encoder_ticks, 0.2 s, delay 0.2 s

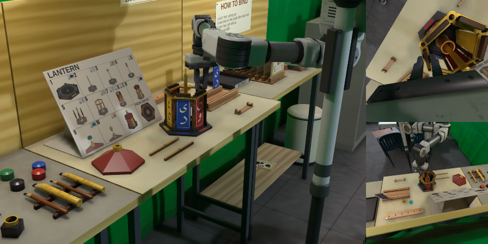R joints -84 95 87 111 -96 -91 -17, 650 223 153, 0 0 -100, 17 99 0, 20. Torso joints 674. Base. Camera -686 1158 677, 78 -50 -38, -54 -84 0
1092,3131,3042,3307,960,1017,1856,20,674,0,0,2048

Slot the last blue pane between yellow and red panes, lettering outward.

1092,3137,3032,3306,952,1010,1856,20,674,0,0,2048
